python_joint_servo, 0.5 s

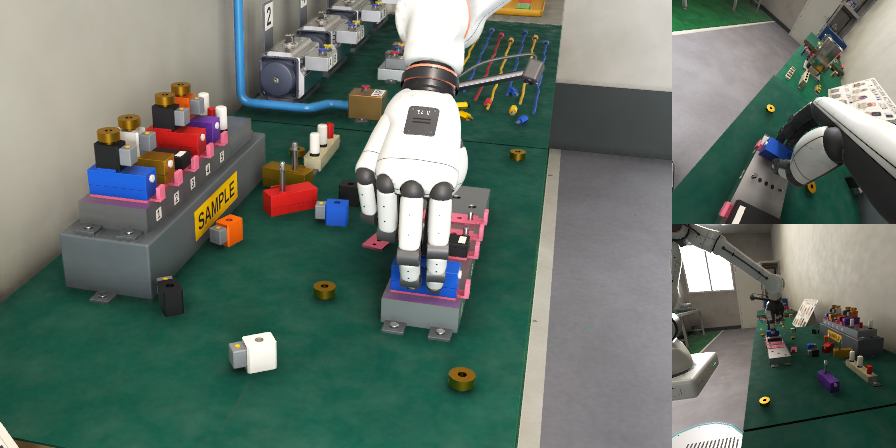R joints -17 12 113 30 64 -119, 486 275 62, -1 1 -100, -2 100 1, 23, tips 21 44 176, 33 88 178, 9 88 177, -14 60 79, -31 60 73. Torso joints 396. Base. Camera 350 1157 517, 24 -88 -41, -96 -27 2
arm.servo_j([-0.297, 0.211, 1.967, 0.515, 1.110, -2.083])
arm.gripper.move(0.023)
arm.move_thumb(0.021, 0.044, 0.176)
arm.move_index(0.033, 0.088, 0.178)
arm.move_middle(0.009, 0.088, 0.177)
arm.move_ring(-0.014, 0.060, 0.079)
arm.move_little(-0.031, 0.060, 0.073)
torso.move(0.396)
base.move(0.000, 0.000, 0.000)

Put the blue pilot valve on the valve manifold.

arm.servo_j([-0.296, 0.211, 1.967, 0.515, 1.112, -2.085])
arm.gripper.move(0.026)
arm.move_thumb(0.021, 0.042, 0.176)
arm.move_index(0.034, 0.090, 0.178)
arm.move_middle(0.009, 0.091, 0.178)
arm.move_ring(-0.014, 0.061, 0.079)
